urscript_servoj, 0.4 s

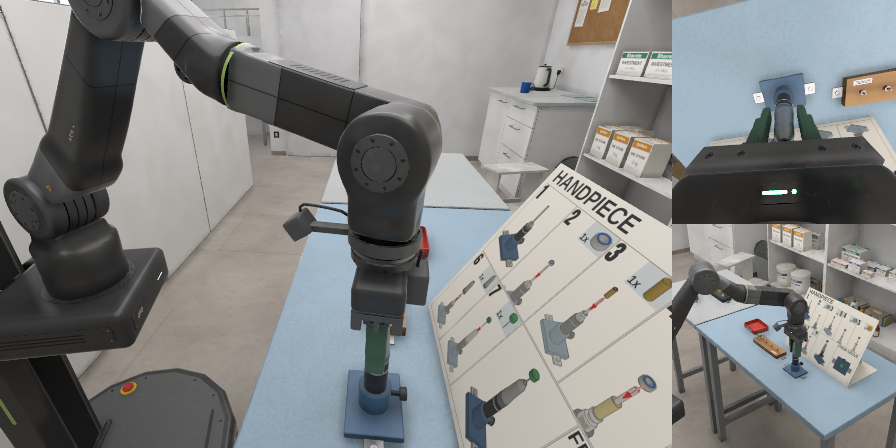R joints 31 51 53 0 76 168, 574 -389 953, 0 0 -100, 34 94 0, 37. Torso joints 425. Camera 486 -666 1254, 13 88 -45, 99 -15 0
servoj([0.5470, 0.8893, 0.9299, 0.0040, 1.3206, 2.9356])
rq_move(170)
set_torso([0.425])

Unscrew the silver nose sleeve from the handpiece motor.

servoj([0.5471, 0.8909, 0.9270, 0.0043, 1.3229, 2.8782])
rq_move(255)
